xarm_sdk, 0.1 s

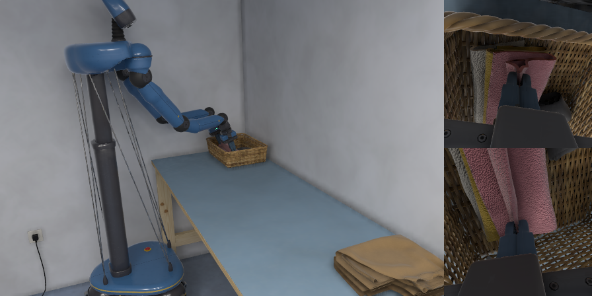R 662 -29 86, 31 -2 -95, 95 -6 31, 4. L 676 213 85, 31 -2 -95, 95 -6 31, 5. Base. Camera -343 -2194 788, 38 88 -28, 91 -41 -5
right.set_servo_cartesian([661.8, -29.3, 86.0, 162.1, 0.0, 86.4])
right.set_gripper_position(36)
left.set_servo_cartesian([675.6, 213.4, 85.1, 162.0, -0.1, 86.3])
left.set_gripper_position(42)
base.move(0.0, 0.0, 0.0)

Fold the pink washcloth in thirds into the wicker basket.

right.set_servo_cartesian([664.1, -29.7, 78.8, 161.6, 0.2, 87.0])
right.set_gripper_position(0)
left.set_servo_cartesian([675.0, 213.3, 77.3, 161.6, -0.2, 86.8])
left.set_gripper_position(0)
base.move(0.0, 0.1, 0.0)
